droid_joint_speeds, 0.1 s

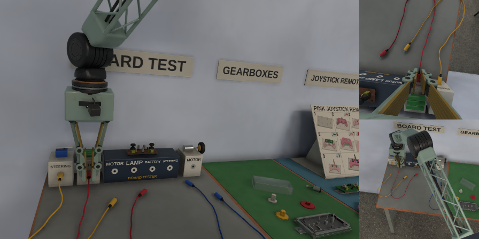R joints 53 57 77 0 46 37, 589 -752 58, 0 0 -100, 100 -1 0, 12. Torso joints 148. Base. Camera 603 -48 416, -35 -90 -25, -94 34 11

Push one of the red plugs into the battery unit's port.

[0.00, 0.00, 0.00, 0.00, 0.00, 0.00, 0.83, 0.000, 0.000, 0.000, 0.00]
